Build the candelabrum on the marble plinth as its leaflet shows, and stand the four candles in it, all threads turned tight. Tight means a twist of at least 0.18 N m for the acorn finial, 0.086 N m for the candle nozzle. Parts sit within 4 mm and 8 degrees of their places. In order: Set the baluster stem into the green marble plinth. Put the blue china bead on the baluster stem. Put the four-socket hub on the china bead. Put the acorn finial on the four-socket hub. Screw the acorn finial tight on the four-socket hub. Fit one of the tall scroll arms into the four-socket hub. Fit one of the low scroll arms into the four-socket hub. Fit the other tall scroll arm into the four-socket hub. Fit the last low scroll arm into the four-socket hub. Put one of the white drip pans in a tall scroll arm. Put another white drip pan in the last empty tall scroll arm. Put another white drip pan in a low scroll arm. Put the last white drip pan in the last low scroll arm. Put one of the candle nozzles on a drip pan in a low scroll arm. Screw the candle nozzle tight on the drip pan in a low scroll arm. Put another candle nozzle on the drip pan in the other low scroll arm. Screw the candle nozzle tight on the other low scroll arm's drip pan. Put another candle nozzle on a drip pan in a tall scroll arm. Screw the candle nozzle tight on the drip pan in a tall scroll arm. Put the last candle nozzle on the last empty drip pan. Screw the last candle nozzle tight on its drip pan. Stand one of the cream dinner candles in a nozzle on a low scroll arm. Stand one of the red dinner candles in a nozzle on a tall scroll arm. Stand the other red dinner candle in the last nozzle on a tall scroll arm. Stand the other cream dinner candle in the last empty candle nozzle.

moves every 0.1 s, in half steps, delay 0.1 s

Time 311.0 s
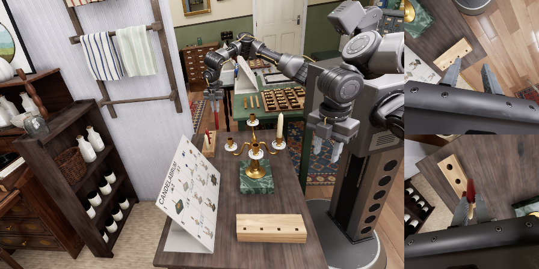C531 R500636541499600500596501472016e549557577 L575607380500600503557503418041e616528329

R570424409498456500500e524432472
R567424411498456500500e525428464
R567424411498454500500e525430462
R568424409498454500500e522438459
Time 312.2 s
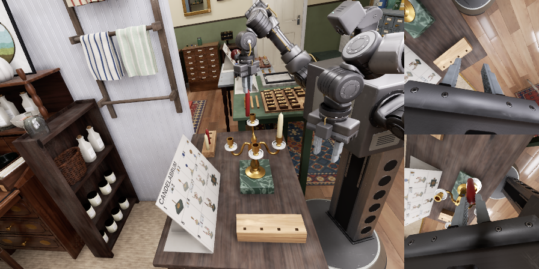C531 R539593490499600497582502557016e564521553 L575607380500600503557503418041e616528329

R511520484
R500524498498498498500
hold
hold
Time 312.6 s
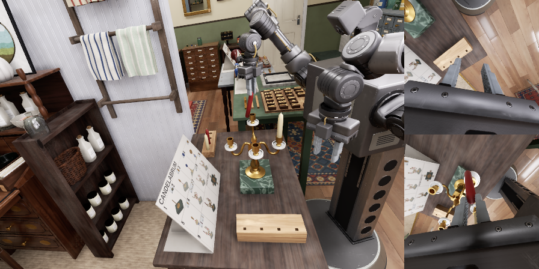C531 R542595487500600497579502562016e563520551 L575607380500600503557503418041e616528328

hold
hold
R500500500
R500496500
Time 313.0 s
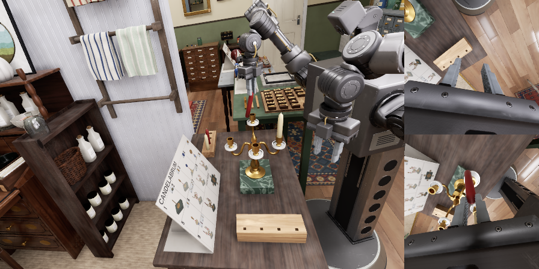C531 R542595487500600497579502562016e563521551 L575607380500600503557503418041e616528328

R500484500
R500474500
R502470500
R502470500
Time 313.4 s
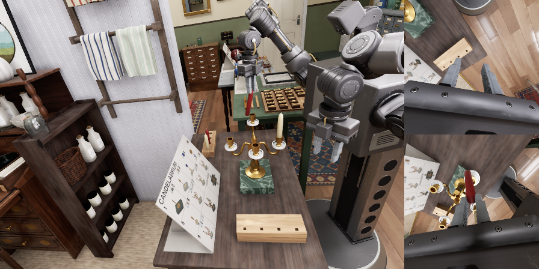C531 R542592487500600496579502562016e564520550 L575607380500600503557503418041e616528328

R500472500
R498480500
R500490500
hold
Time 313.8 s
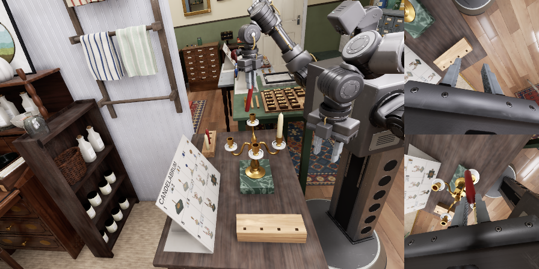C531 R542587487500600496579502562016e567518550 L575607380500600503557503418041e616528328

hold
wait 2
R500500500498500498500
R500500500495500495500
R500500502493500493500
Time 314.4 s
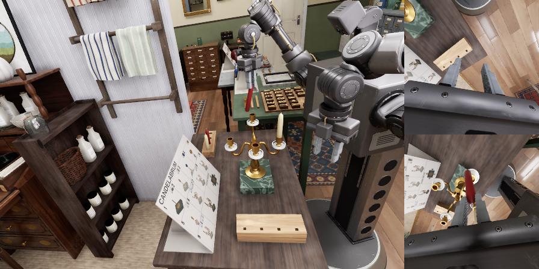C531 R542587487500600496579502562016e567518550 L575607380500600503557503418041e616528328

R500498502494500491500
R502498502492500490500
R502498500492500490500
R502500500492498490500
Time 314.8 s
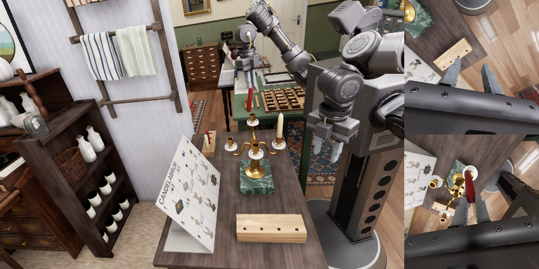C531 R542587487507599490579500562016e565520552 L575607380500600503557503418041e616528328

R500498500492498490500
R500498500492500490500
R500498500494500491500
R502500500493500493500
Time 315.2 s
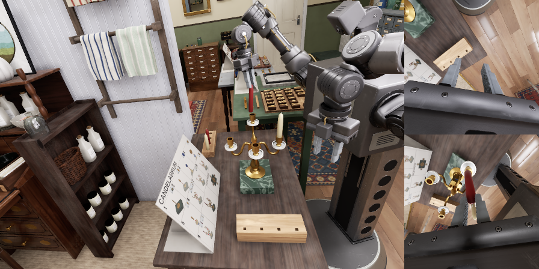C531 R542587487513598486578499562016e564523556 L575607380500600503557503418041e616528328

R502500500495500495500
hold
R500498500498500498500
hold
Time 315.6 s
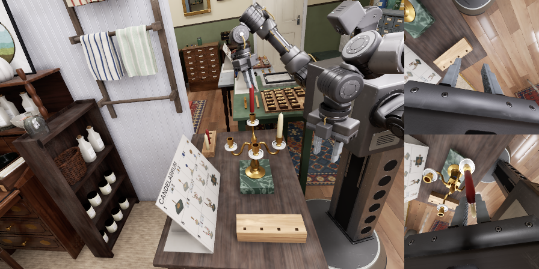C531 R542587487517597482578498562016e562524557 L575607380500600503557503418041e616528328

hold
hold
R500502500
R500506500
R500510500
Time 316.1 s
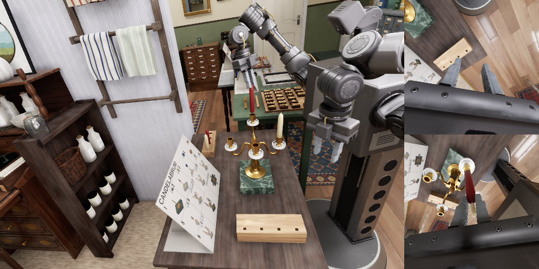C531 R542587487518597482578498562016e562525558 L575607380500600503557503418041e616528328

R500512500e500502500
R500512500
R500510500
R500510500
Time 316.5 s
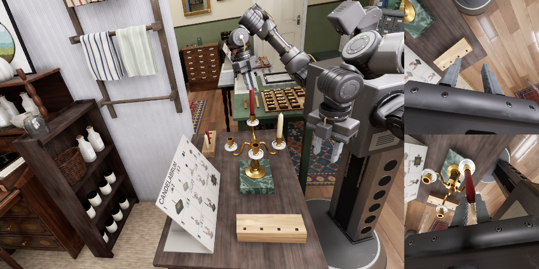C531 R542589487518597482578497562016e562525558 L575607380500600503557503418041e616528328

R500512500
R500512500
R500510500
R500510498
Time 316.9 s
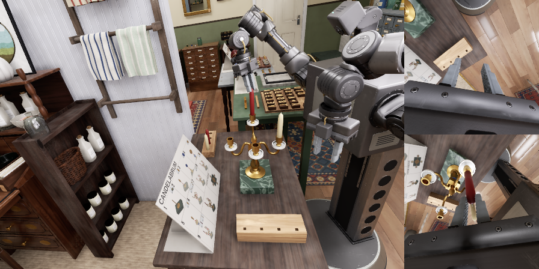C531 R542592487518597482578497562016e561527558 L575607380500600503557503418041e616528329

R500510498
R500512500
R500512500
R500512500
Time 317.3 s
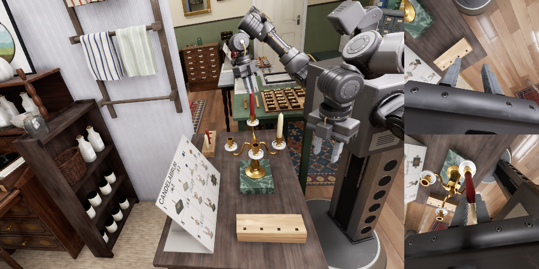C531 R542594487518597482578498562016e560528559 L575607380500600503557503418041e616528329

R500510500
R502506500
R502502500
hold
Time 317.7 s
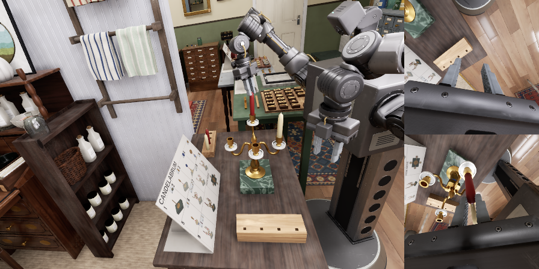C531 R542596487518597482578497562016e559529559 L575607380500600503557503418041e616528329

R500500500
hold
R500500500500500500517
hold
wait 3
